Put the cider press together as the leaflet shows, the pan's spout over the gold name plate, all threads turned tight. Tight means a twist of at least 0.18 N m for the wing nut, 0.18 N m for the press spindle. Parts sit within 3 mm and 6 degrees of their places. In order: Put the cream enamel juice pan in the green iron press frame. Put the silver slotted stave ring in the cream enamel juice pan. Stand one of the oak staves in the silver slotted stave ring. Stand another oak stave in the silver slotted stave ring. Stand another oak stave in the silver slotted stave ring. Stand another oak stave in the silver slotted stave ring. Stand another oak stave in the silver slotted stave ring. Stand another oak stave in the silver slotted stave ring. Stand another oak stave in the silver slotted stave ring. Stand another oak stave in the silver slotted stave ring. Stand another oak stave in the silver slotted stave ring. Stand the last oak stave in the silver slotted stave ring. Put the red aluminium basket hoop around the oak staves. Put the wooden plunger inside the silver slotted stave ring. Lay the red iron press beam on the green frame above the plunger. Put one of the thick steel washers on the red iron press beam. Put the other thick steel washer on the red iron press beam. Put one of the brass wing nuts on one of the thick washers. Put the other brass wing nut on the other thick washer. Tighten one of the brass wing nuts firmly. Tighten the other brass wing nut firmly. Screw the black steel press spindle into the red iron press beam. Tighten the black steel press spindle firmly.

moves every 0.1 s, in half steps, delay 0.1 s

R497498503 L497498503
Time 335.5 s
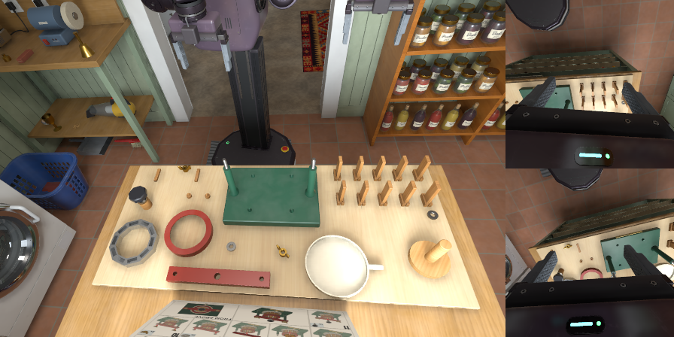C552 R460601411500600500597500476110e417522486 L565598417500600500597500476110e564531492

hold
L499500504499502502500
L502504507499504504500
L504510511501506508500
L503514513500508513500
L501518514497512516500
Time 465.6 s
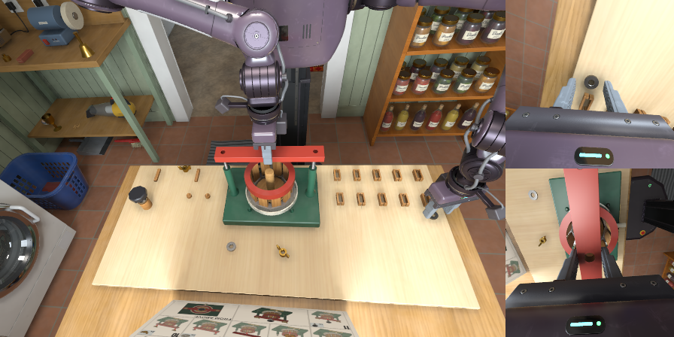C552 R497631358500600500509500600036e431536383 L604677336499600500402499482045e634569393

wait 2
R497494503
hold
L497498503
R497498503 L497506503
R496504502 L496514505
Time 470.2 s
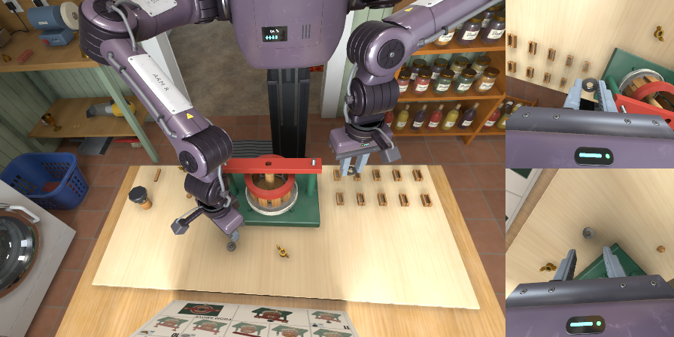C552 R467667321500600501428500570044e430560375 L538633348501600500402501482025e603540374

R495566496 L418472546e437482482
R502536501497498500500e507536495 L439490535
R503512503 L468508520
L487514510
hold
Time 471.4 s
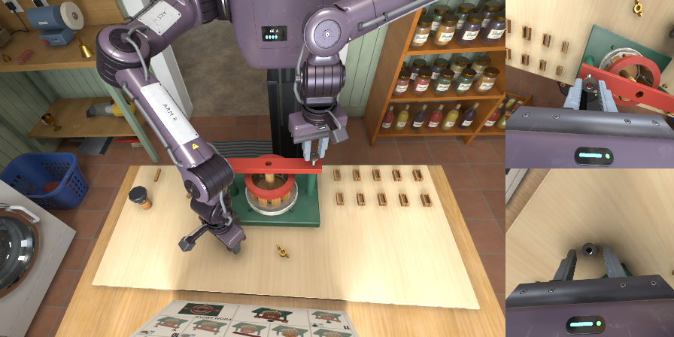C552 R466677320500600500427500568044e431567374 L524632355500600500402500482025e592538371

hold
hold
R500508503 L502504504
R503516503 L502512504
R503518503 L503520503
R500514503 L502526501
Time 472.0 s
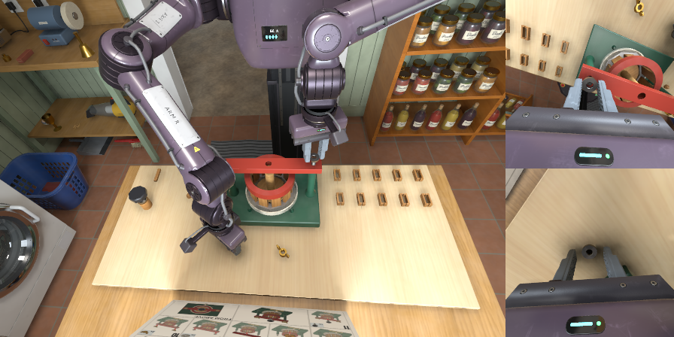C552 R467679320500600500427500568044e432569374 L524635355500600500402500482025e592540370

R500506503 L500522503
R502500501500500500460 L500514503
R500498503500500500460 L500506503
R500498503500500500460
hold
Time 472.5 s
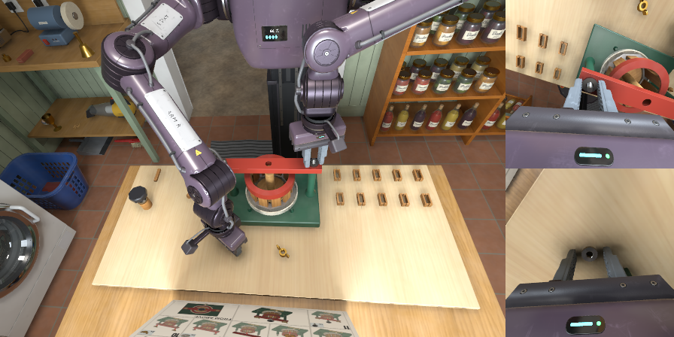C552 R467680320500600500427500568044e432570374 L524638355500600500402500482025e592542369

hold
R500498503500500500460
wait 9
R502498501
hold
hold
hold
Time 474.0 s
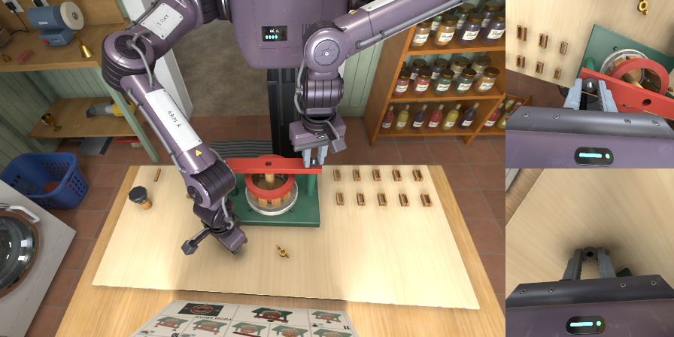C552 R467680320500600500427500568025e433570374 L524638355500600500402500482025e592542369

L502500501500500500515
hold
hold
R500498503
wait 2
R500488503 L502490504
R500472503 L502472504
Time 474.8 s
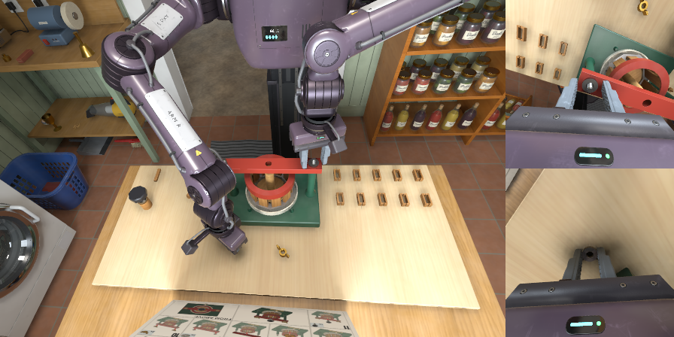C552 R467680320500600500427500568025e432569374 L524638355500600500402500482040e592541369

R502442507 L511460499500494500504
R503410515500498500500 L530456489500484500500e527478520
R500388528 L559468476500468500500e540472531
R501384545502496501500 L589488462500452500500e557490532
R504388564503494500500 L605508455500442500500e568514528
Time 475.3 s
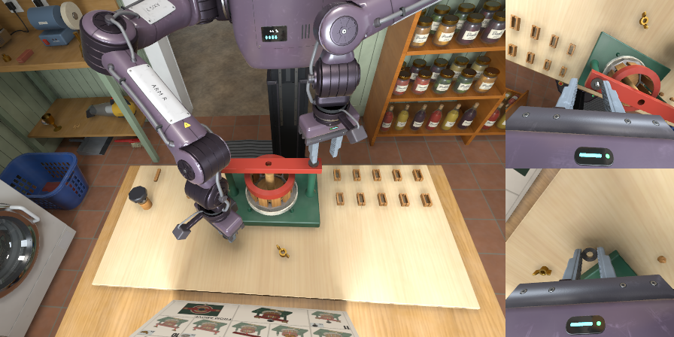C552 R467658325500600499426501567025e424555379 L533630351500600500407500464044e602536376

R507396579503492500500 L611522452500440500500
R505410590502492501500e459450546 L608528452498442499500
R503426596502492501500e466444550 L598530457498444499500
R503444596503490500500e474452546 L578524466498454499500
R502464591503492500500e472476539 L553516477500470500500
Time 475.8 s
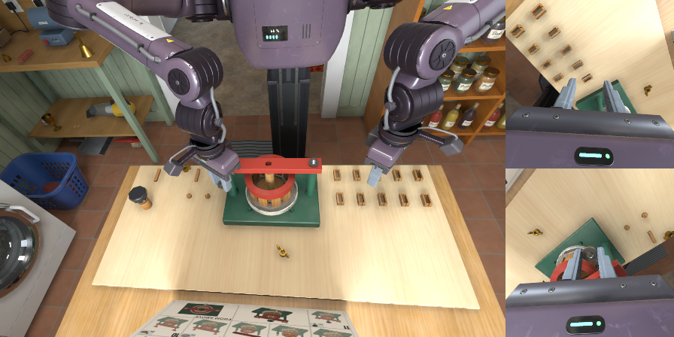C552 R468633347500600499421500561025e412540394 L562636338500600500439500421044e618544382

R501486571503494500500e475494526 L529510487500484500500
R501504543
R502510520501498498500
R501508508 L499498502
R499502504
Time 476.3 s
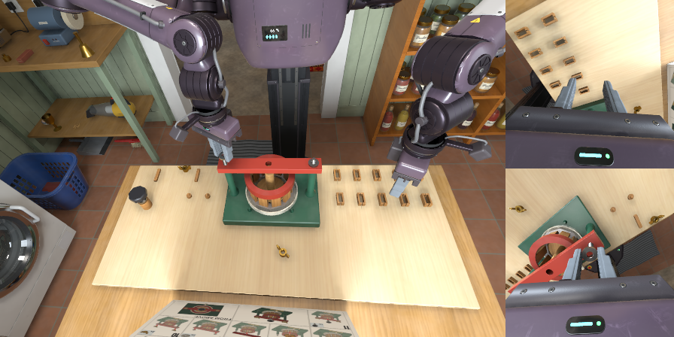C552 R469632360500600500418500558025e409540397 L568638335500600500448500415044e619545383

hold
hold
hold
R497504500
R496512499
